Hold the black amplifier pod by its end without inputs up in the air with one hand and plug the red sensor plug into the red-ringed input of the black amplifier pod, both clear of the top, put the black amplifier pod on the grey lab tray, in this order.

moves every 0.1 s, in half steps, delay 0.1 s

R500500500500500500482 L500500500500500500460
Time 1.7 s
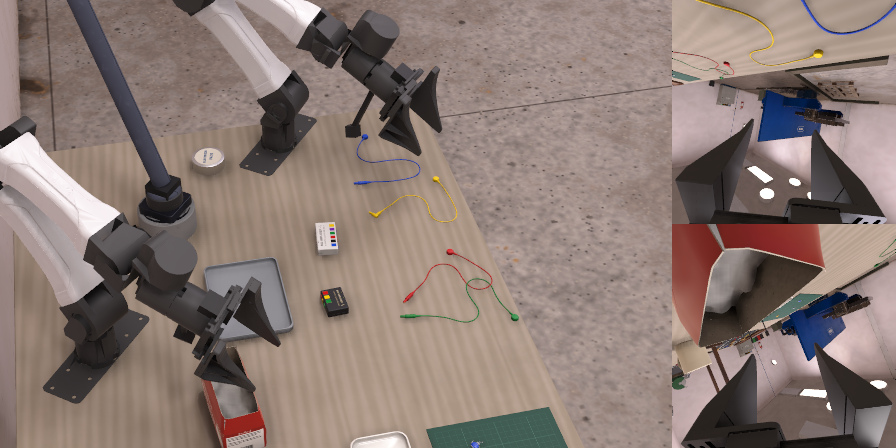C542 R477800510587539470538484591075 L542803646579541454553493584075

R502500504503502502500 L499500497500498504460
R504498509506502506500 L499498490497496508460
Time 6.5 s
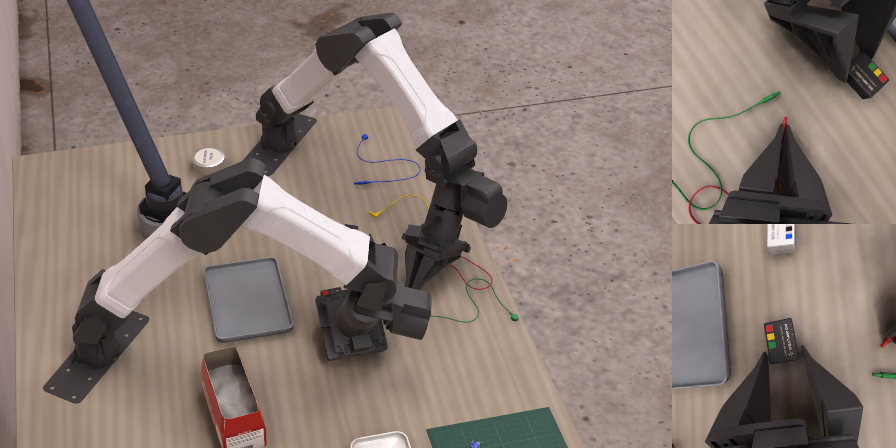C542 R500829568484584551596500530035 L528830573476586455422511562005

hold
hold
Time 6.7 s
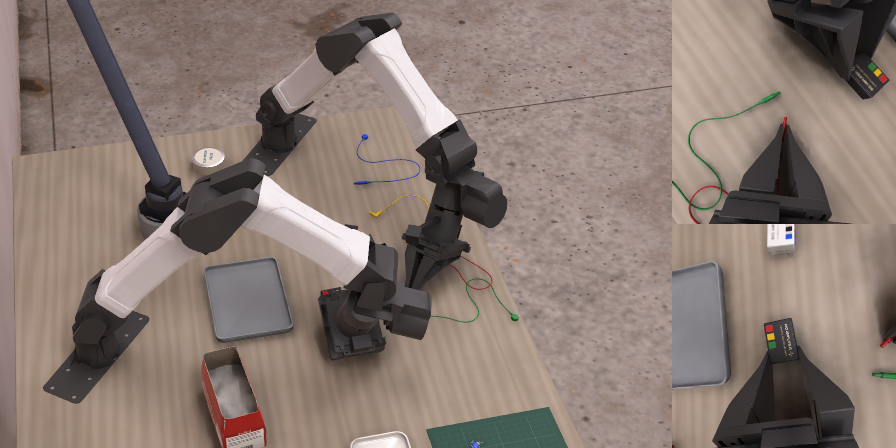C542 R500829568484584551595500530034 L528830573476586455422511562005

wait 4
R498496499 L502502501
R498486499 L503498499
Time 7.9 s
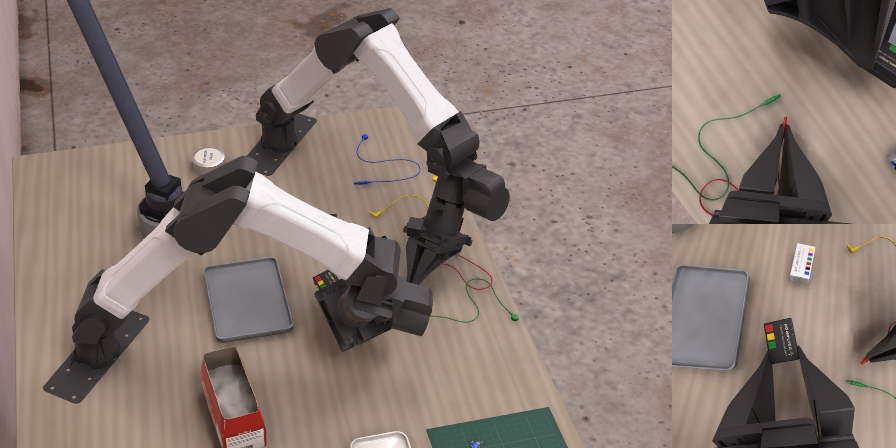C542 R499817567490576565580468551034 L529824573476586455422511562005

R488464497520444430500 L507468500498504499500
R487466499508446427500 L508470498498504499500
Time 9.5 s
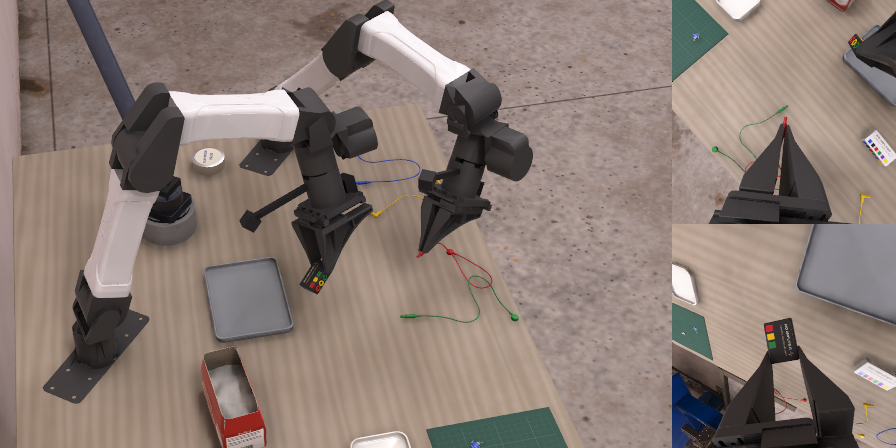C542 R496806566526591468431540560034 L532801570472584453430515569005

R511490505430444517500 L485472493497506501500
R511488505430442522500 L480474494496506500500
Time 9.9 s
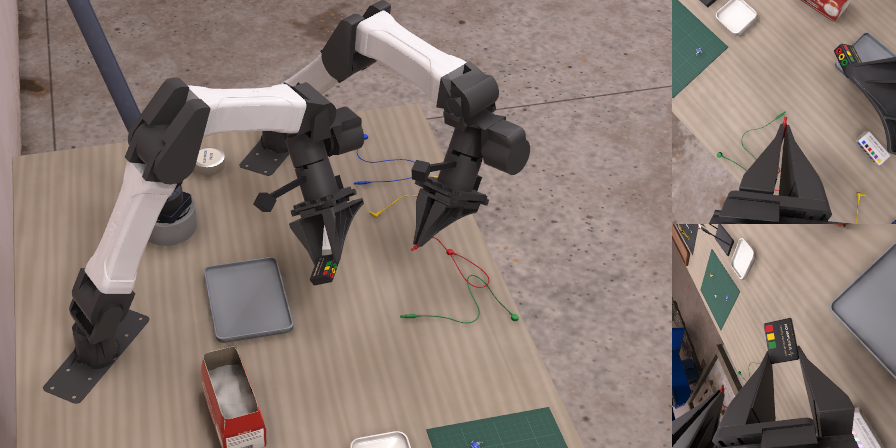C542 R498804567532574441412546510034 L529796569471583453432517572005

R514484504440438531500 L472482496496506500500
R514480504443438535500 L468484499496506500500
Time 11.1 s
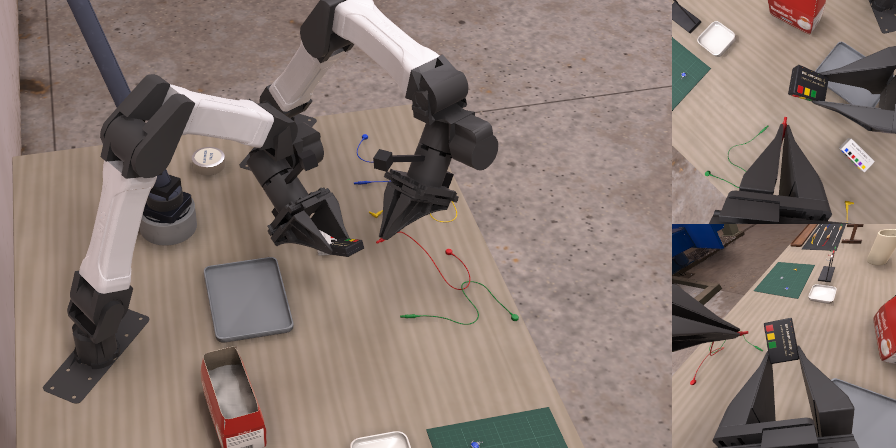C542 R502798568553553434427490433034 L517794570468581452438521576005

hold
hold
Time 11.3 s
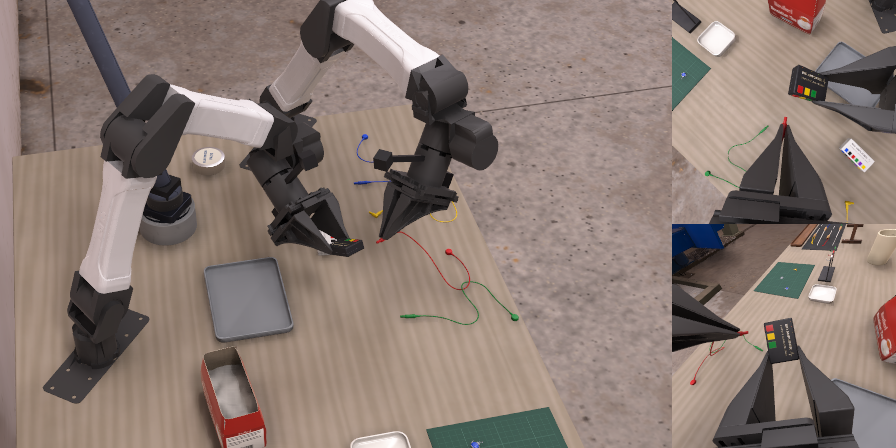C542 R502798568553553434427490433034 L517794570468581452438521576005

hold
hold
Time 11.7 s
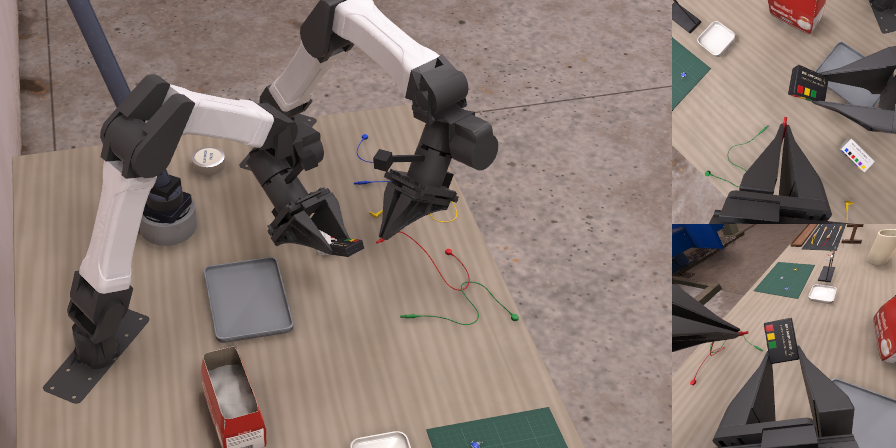C542 R502798568553553434427490433034 L516794570468581452438521576005

L485490498501498498500
L482490498502498497500
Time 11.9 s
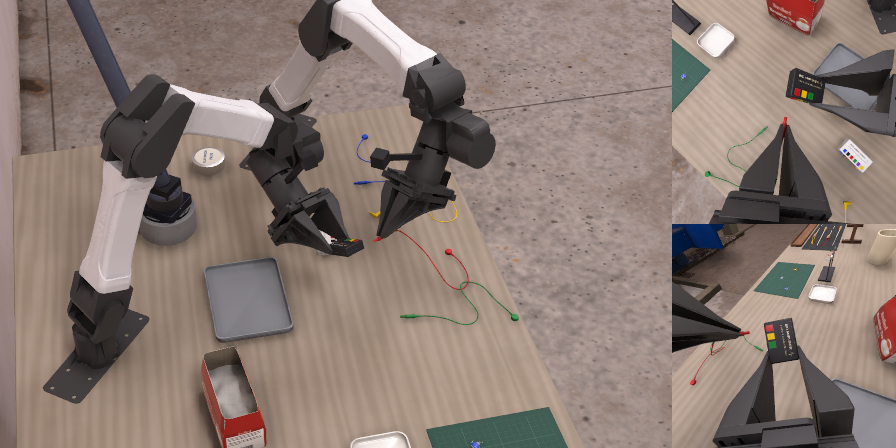C542 R502798568553553434427490433034 L515793570469582452438521576005

L483492494
L485494490
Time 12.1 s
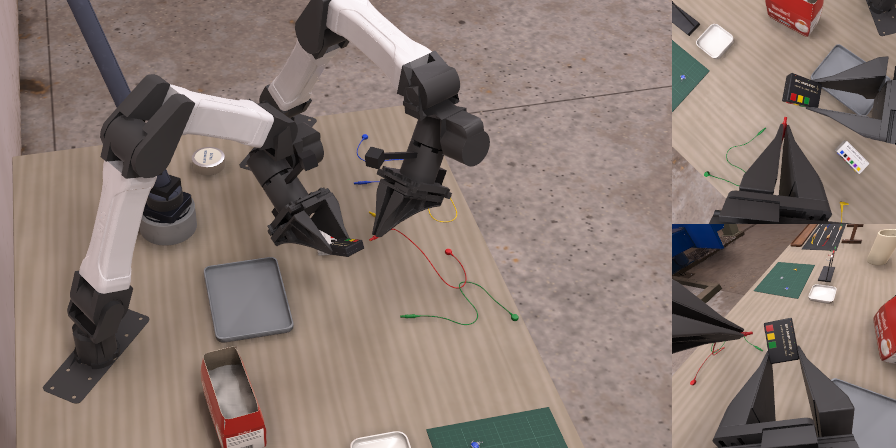C542 R502798568553553434427490433034 L513792570470582452438521576005

L488496490501498498500
L488496493
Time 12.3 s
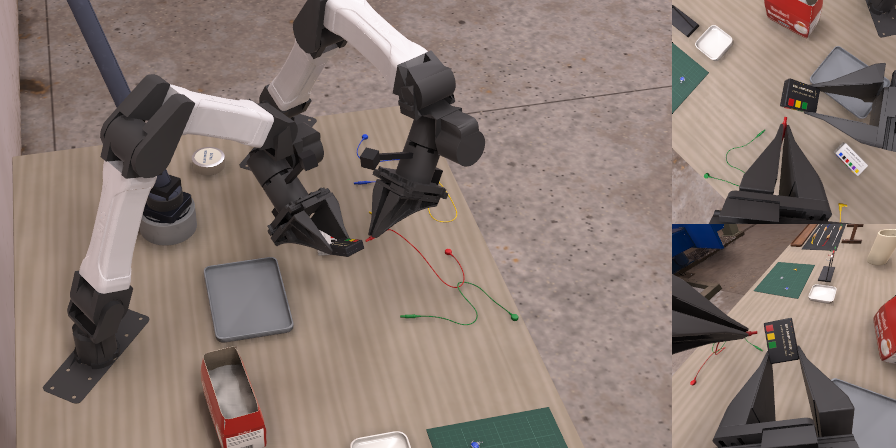C542 R502798568553553434427490433034 L512792569470583452438521575005

hold
L497498498
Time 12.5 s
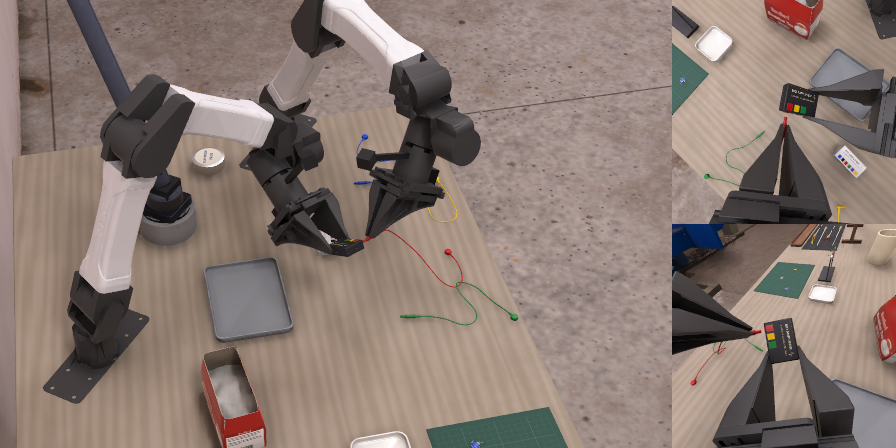C542 R502798568553553434427490433034 L511792568470583452438521575005

hold
hold
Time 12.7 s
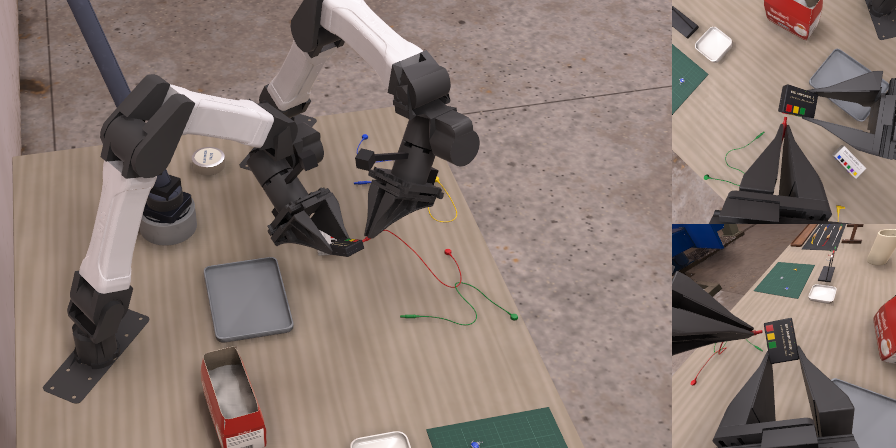C542 R502798568553553434427490433034 L511792568470583452438521575005

hold
hold
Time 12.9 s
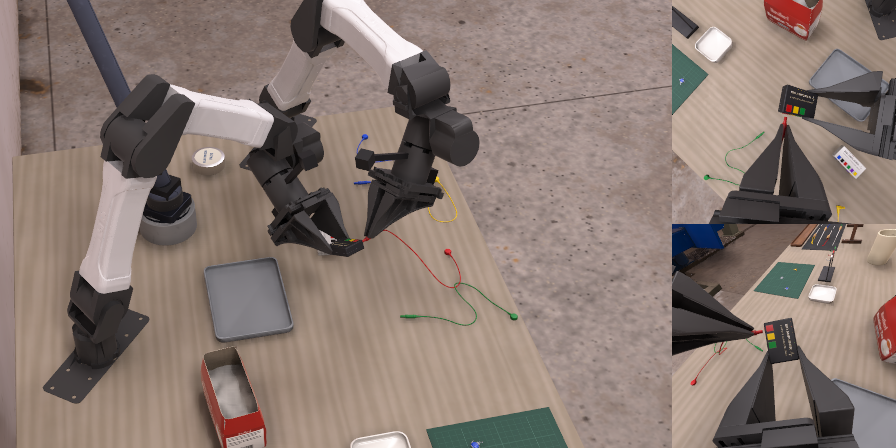C542 R502798568553553434427490433034 L511792568470583452438521575005

hold
hold
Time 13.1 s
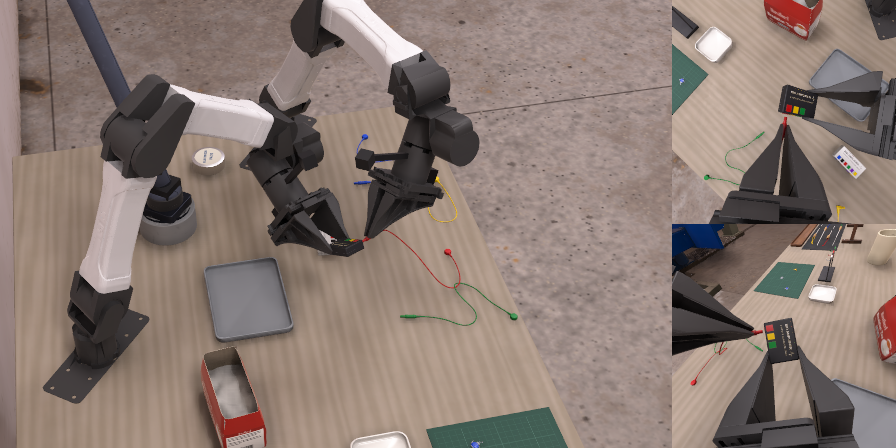C542 R502798568553553434427490433034 L511792568470583452438521575005

L500500496500500500500
hold
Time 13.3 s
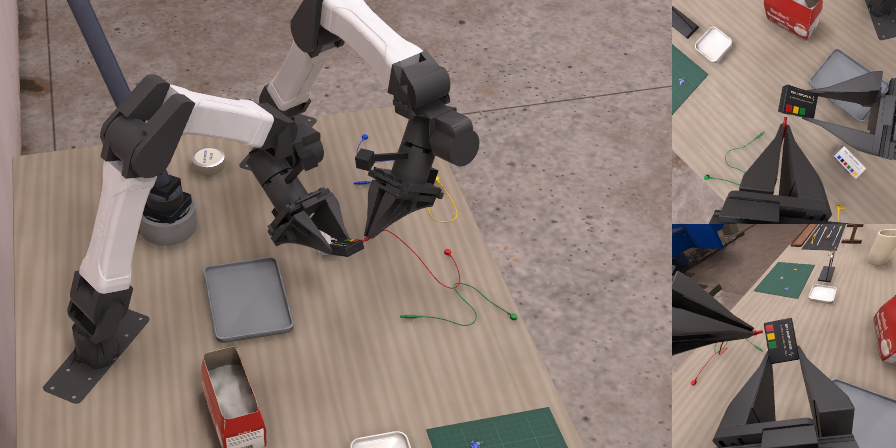C542 R502798568553553434427490433034 L511792568470583452438521575005

L499502494
L495500492
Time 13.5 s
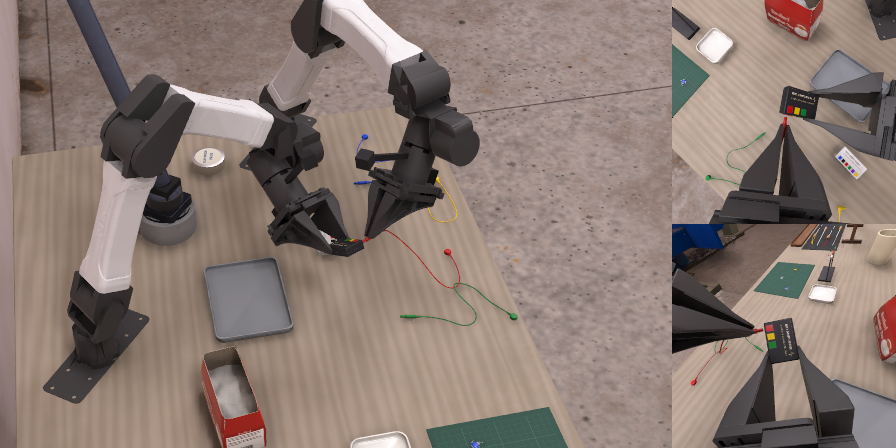C542 R502798568553553434427490433034 L511792568470583452438521575005

R500498500498498499500 L494500491
R502498501 L491498492499500502500
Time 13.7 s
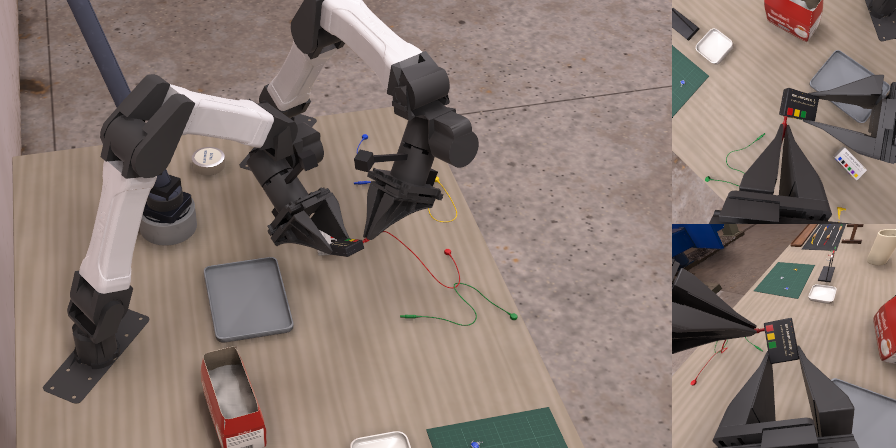C542 R502798568554553434427490433034 L510792567470583453438521575005

R504498505 L488492490495502504500
R508498510501496498500 L482488487493504507500
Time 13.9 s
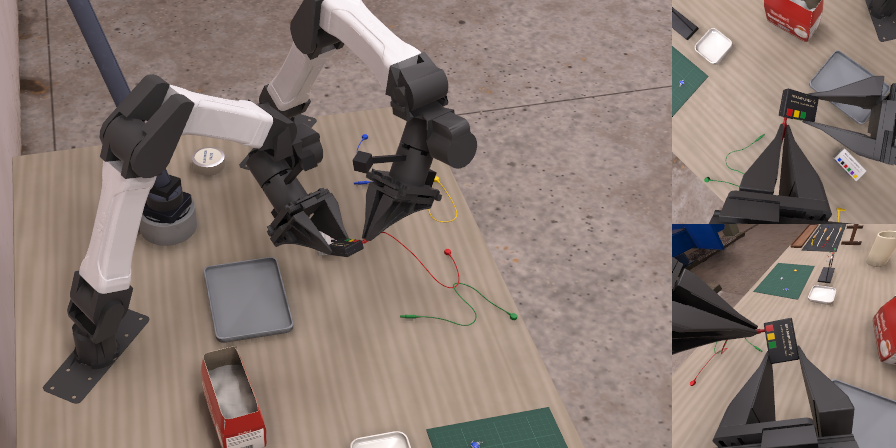C542 R502798568553552434427490433034 L510792567470583452438521575005

R512498515502494497500 L476482482489506510500
R514498518 L468476480487508513500
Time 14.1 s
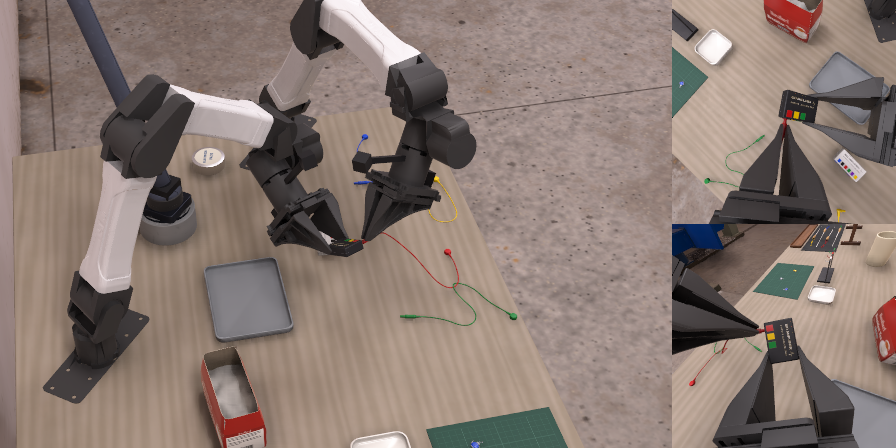C542 R502798568554552434427490433034 L509791566469583452438521576005

R519498522502492497500 L462470478483510515500
R522498525503490495500 L460464477482510517500
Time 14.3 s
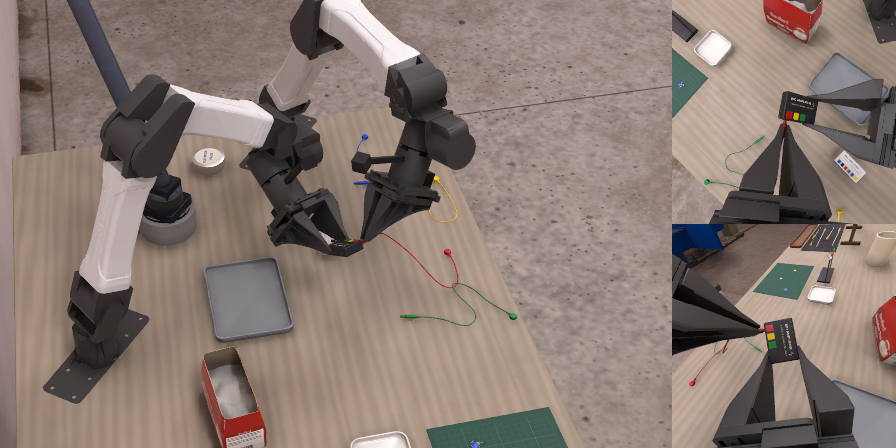C542 R502798568553552434427490433034 L509791566469582452438521576005

R523498527 L457462478481510519500
R523500527505490496500 L459462479481510519500
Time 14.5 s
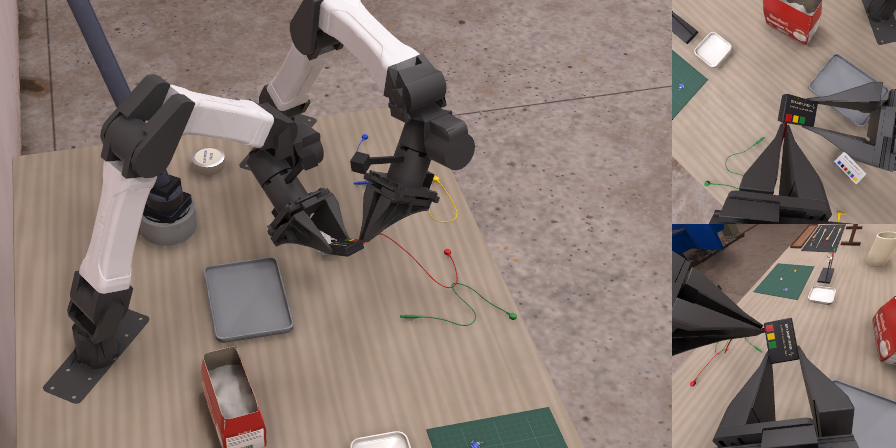C542 R502798568554552434427490433034 L508791565469582452438521576005

R522500525 L461466480
R518500523 L467468481483510515500
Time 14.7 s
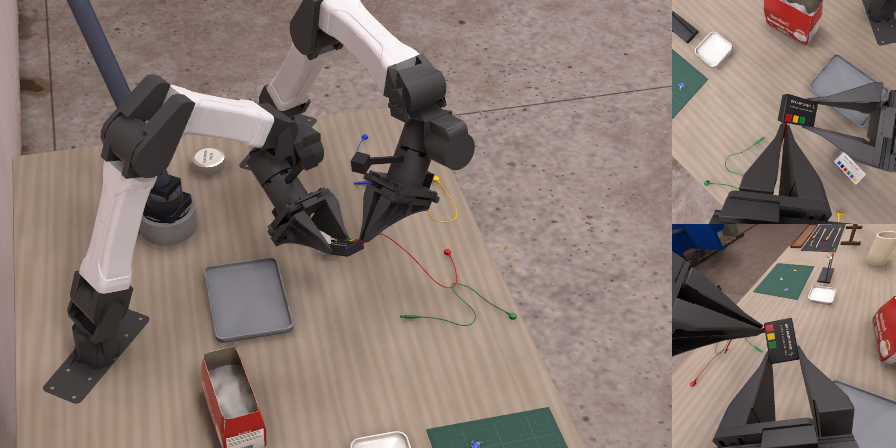C542 R502798568553553434427490433034 L508791565469582452438521576005

R515500517502492497500 L476476485488508511500
R509500508499494497500 L488486490493504507500
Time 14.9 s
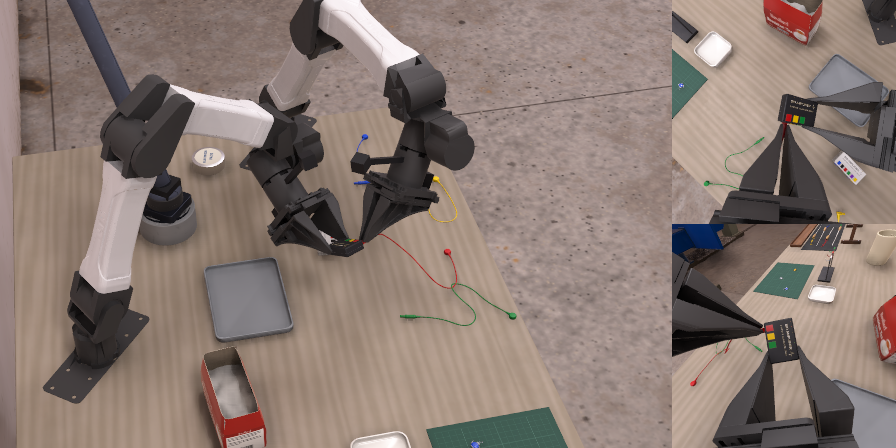C542 R502798568554552434427491433034 L508791565469582452438521576005

R505500503500496500500 L496496495496500502500
R503500499499498502500 L503500502499498497500
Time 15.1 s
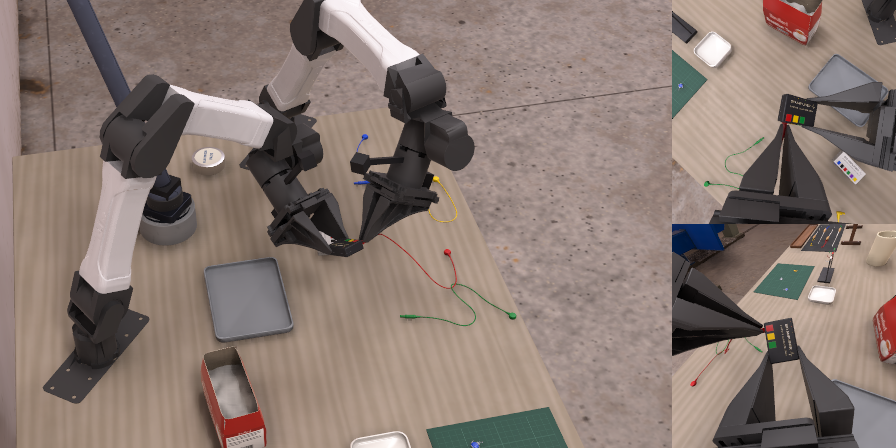C542 R502798568554552434427490433034 L509791565469582452438520576005

R501498498499500502500 L507504504502498497500
R499498497 L510506504502498497500
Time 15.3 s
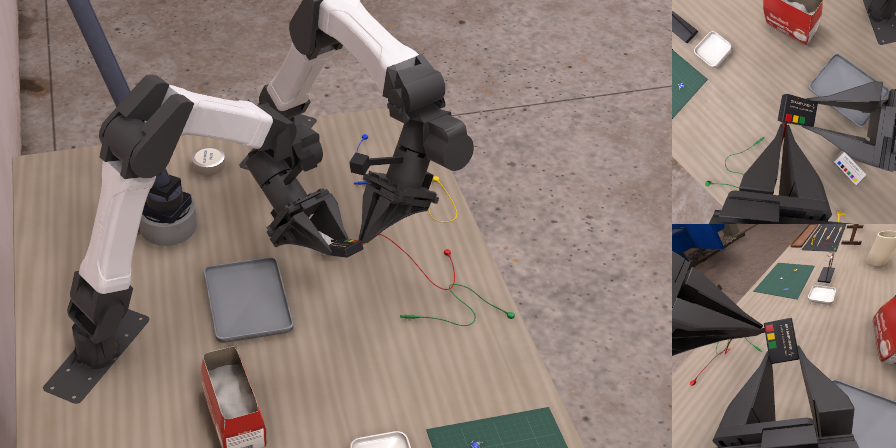C542 R502798568553553434427490433034 L509792566470583452438521575005

L507504504502498497500
L503504502
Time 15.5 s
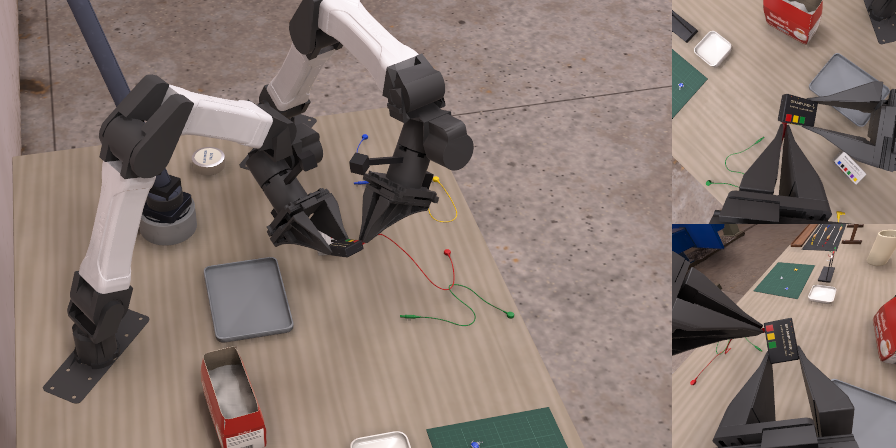C542 R502798568553553434427490433034 L509792566470583452437521575005

R500496500 L500502500501500498500
R502498501 L499498497500500500500
R503498502
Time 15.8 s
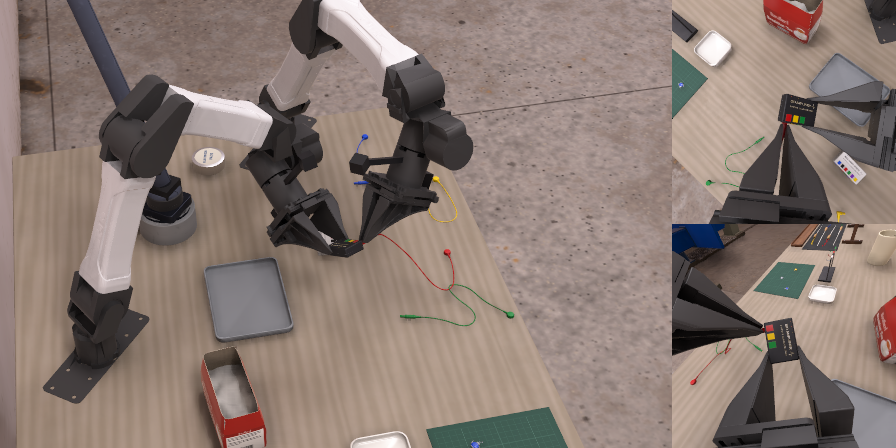C542 R502798568553553434427490433034 L509792566470583453438521575005

R502498501 L501500498500500500500
hold
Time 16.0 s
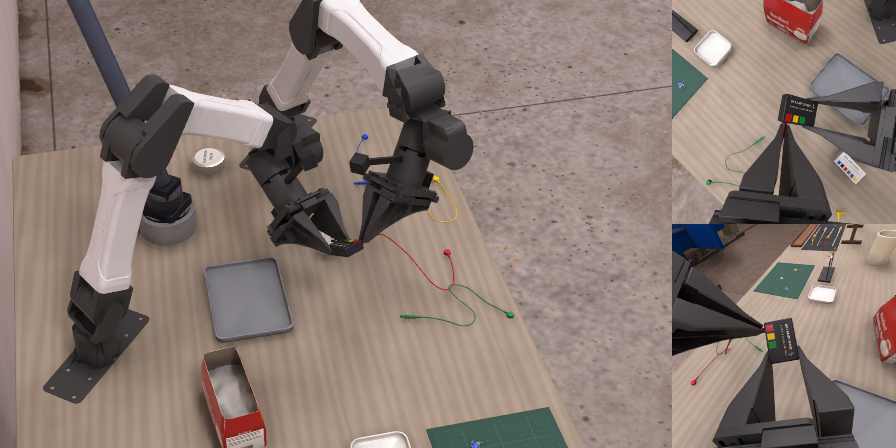C542 R502798568553553434426490433034 L509792566470583453438520575005

hold
L501500498500500500515
hold
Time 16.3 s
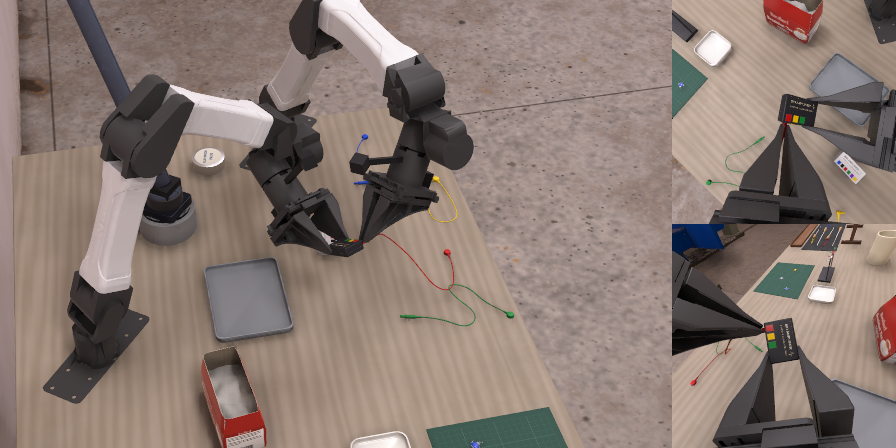C542 R502798568553553434426490433034 L509792566470583453438520575006

hold
R502498501
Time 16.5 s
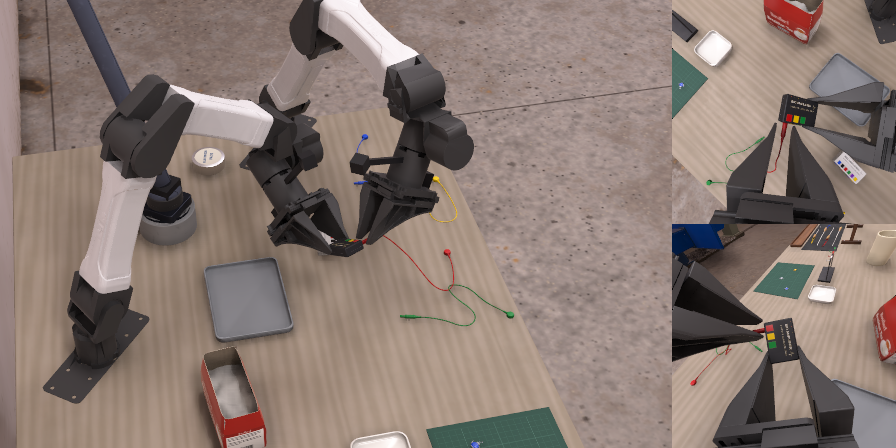C542 R502798568553553434427490433034 L509792566470583453438521575020

L502498501
L504494505
L508482514499502497500
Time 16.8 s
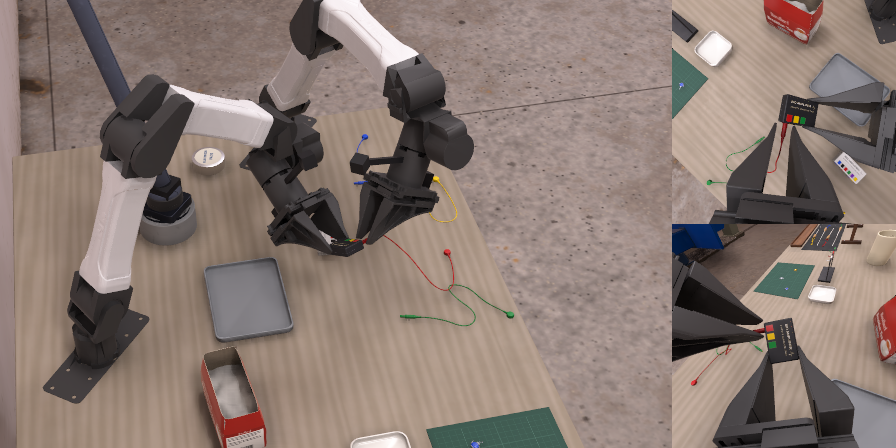C542 R502798568553553434427490433034 L510791566470583453438521575020

L515464528498506492500
R497500501500498500500 L525454546499514483500
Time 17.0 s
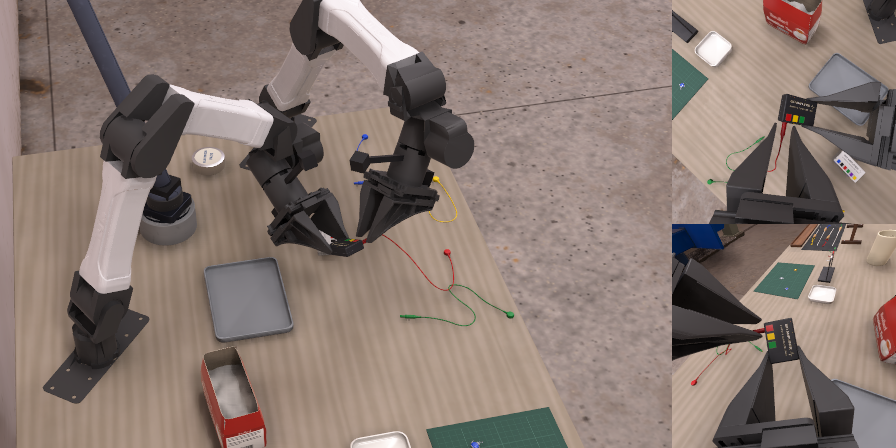C542 R502798568553553434427490433034 L510790567471583453438521576020

R490502501501496503500 L534456559499522471500
R471506501507492507500 L540470572499526464500
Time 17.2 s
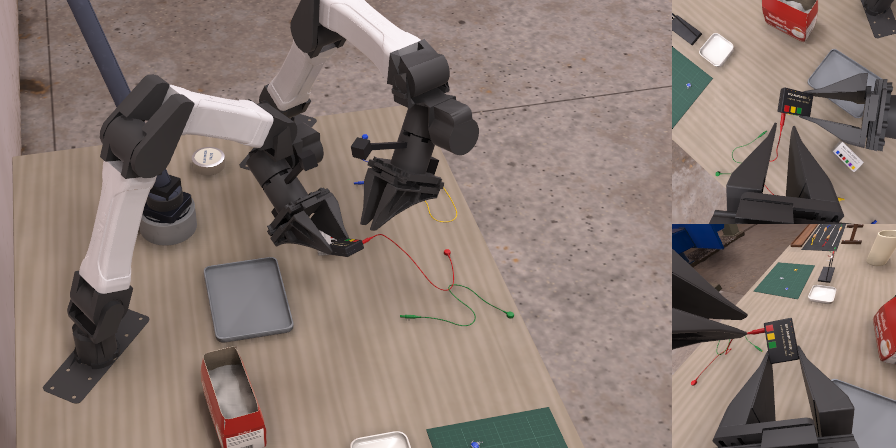C542 R502798568554553434427490432034 L513785572474585454444526579020

R446512504513486513500 L544484580497528460500
R426520505519482519500 L543500581497528463500
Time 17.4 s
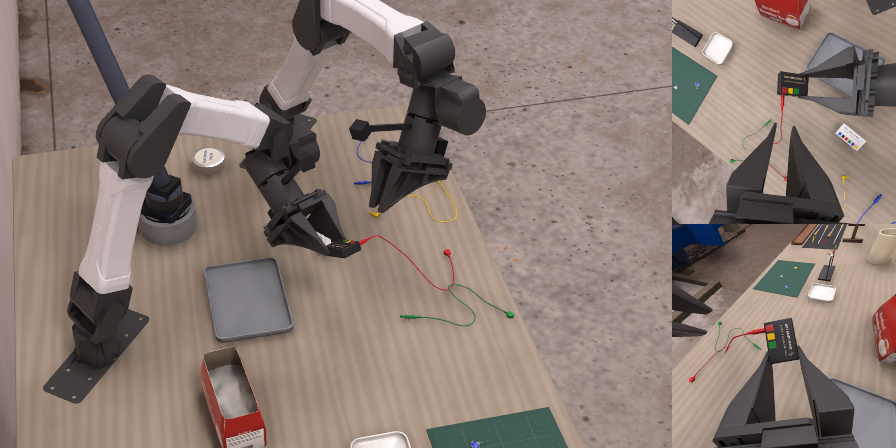C542 R499799568554556437429490430034 L517783579480587455454532583020

R416528506521478523500 L536512574499524468500
R416536506523476524500 L528514558500518477500
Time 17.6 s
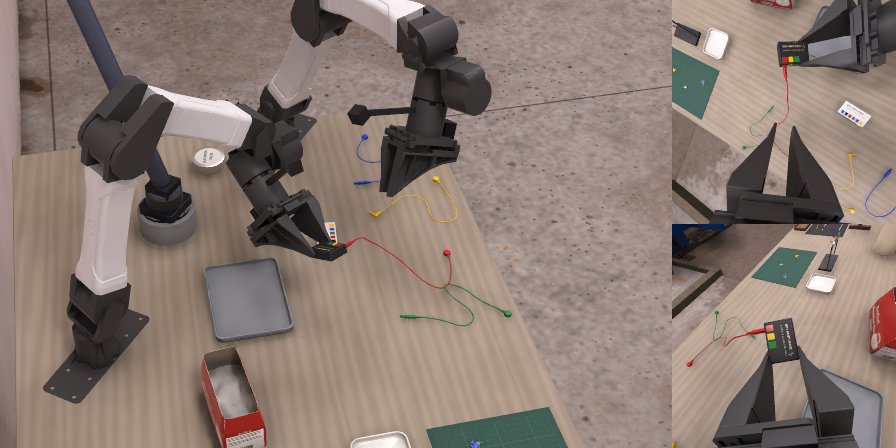C542 R491801569554564444434490425034 L521783586487589456466538586020

R419540508524476522500 L516510534500510486500
R424544509524476522500 L508506517
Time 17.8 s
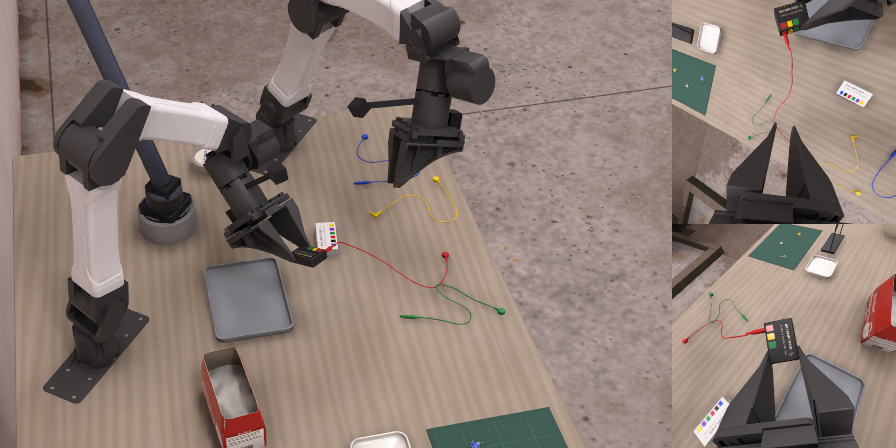C542 R483804569552572454441491420034 L523784591490590457473539588020

R430550506523476524500
R439556504521478523500
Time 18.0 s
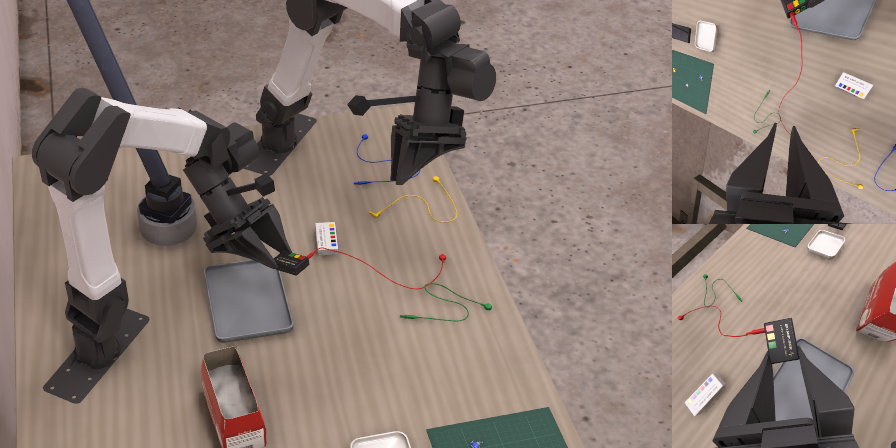C542 R476809570550578464448494415034 L523785592491590457474540588020

R447562505521480520500
R458560502515486514500
